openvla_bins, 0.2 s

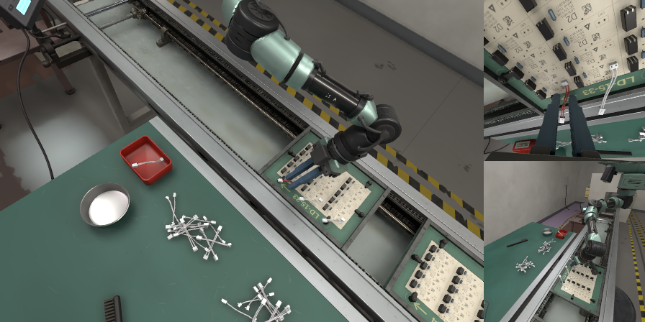R 126 50 664, -58 49 65, 20 86 -47, 14. Camera 604, 11 -49 -86

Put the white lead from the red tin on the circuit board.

131 125 124 128 128 128 44
